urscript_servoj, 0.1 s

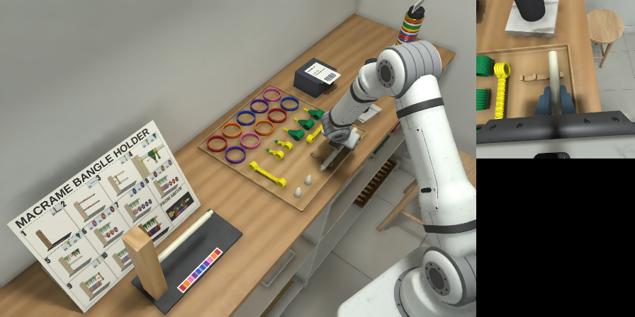R joints 16 48 108 -85 29 -44, 585 -261 22, 17 -55 -82, -95 -30 0, 15. Torso joints 518. Base. Camera 15 547 1015, 54 -36 -76, -56 -83 0
servoj([0.2788, 0.8350, 1.8923, -1.4898, 0.5019, -0.7739])
rq_move(219)
set_torso([0.518])
set_base([0.000, 0.000, 0.0000])

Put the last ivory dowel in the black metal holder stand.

servoj([0.2787, 0.8244, 1.8953, -1.4767, 0.5024, -0.7890])
rq_move(254)
set_base([0.000, 0.000, -0.0001])
